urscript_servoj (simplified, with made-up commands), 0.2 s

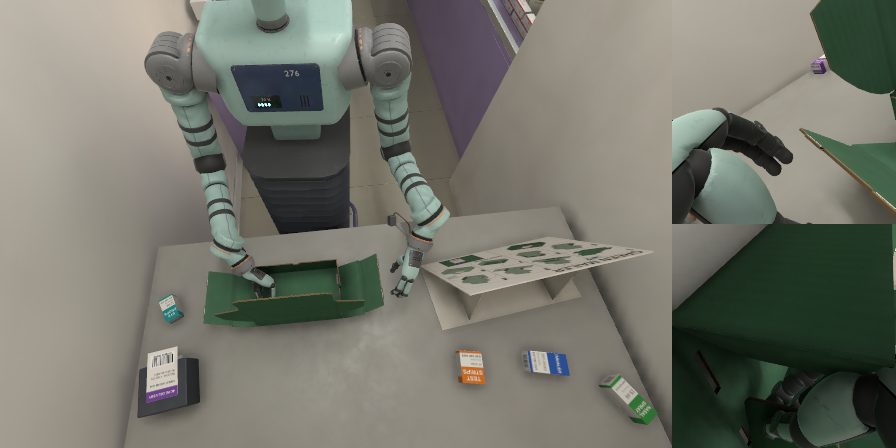R joints 7 8 -18 93 45 -50 -73, 471 -92 825, 69 -9 -71, 14 99 1, 0, tips 8 35 104, 17 44 104, 1 44 105. L joints 0 10 14 113 60 -79 18, 431 273 910, 18 -36 -91, -98 1 -20, 52, tips 13 -7 104, 18 -71 105, 4 -72 105. Torso joints 340. Base. Camera 648 152 1713, -43 -4 -90, -1 100 -4
right: servoj([0.1240, 0.1386, -0.3193, 1.6233, 0.7894, -0.8752, -1.2716])
right: rq_move(255)
right: set_thumb([0.008, 0.035, 0.104])
right: set_index([0.017, 0.044, 0.104])
right: set_middle([0.001, 0.044, 0.105])
left: servoj([-0.0060, 0.1728, 0.2430, 1.9735, 1.0504, -1.3842, 0.3061])
left: rq_move(91)
left: set_thumb([0.013, -0.007, 0.104])
left: set_index([0.018, -0.071, 0.105])
left: set_middle([0.004, -0.072, 0.105])
set_torso([0.340])
set_base([0.000, 0.000, 0.0000])

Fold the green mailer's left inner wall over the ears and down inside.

right: servoj([0.1301, 0.1331, -0.3227, 1.5880, 0.7793, -0.8607, -1.2819])
right: set_thumb([0.018, 0.070, 0.084])
right: set_index([0.016, 0.024, 0.093])
right: set_middle([0.005, 0.032, 0.098])
left: servoj([-0.0924, 0.1943, 0.1288, 1.8210, 1.0580, -0.9561, 0.1023])
left: rq_move(90)
set_torso([0.339])
set_base([0.000, 0.000, 0.0003])
